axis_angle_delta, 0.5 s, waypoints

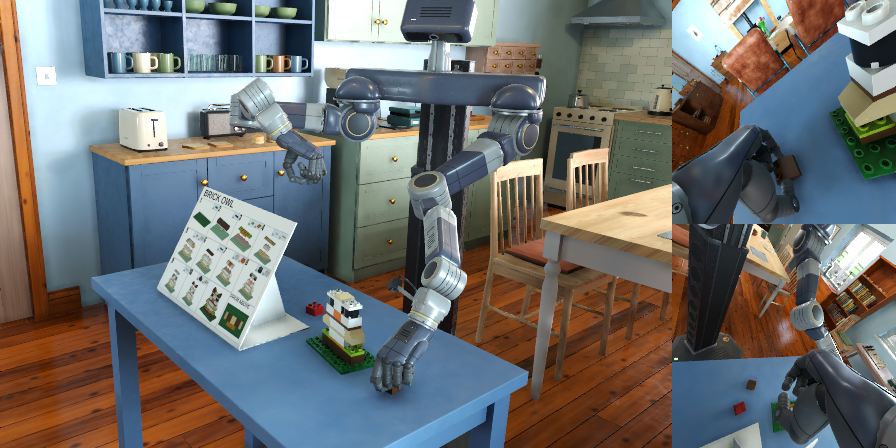R 394 -227 317, 0 0 -100, -33 95 0, 0, tips 17 38 106, 19 57 108, 6 43 74, -10 40 66, -22 39 60. L 667 82 4, 0 0 -100, -89 45 0, 16, tips 17 -24 107, 17 -67 107, 6 -44 71, -10 -40 63, -21 -39 57. Base. Camera 1698 331 641, -90 -33 -28, -35 94 3

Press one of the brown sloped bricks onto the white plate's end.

right position: 0.0 0.0 0.0; rotation: -0.22 -0.97 -0.08 0.3; thumb: 0.0 0.0 0.0; index: 0.0 0.0 0.0; middle: 0.0 0.0 0.0; ring: 0.0 0.0 0.0; little: 0.0 0.0 0.0
left position: -1.4 -2.0 5.3; gripper: 0.1; thumb: 0.2 -2.2 -0.9; index: 0.4 2.1 -1.0; middle: 0.0 0.0 -0.5; ring: 0.0 0.0 -0.5; little: 0.0 0.0 -0.4
base: 0.0 0.0 0.0
